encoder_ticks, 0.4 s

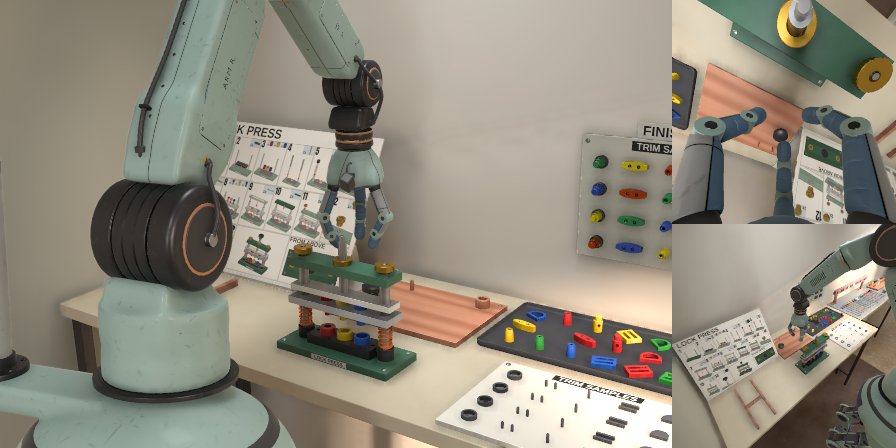R joints 8 20 107 1 46 -80, 452 -67 164, -1 -1 -100, 33 95 -1, 47, tips 0 -31 146, 27 16 146, -27 16 146. Torso joints 288. Base. Camera -826 -505 610, 89 33 -30, 34 -94 -3
2140,2279,3265,2057,2571,1143,47,0,-31,146,27,16,146,-27,16,146,288,0,0,2048

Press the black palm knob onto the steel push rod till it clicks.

2117,2457,3078,2060,2577,1175,47,0,-31,146,28,16,146,-28,16,146,288,0,0,2048
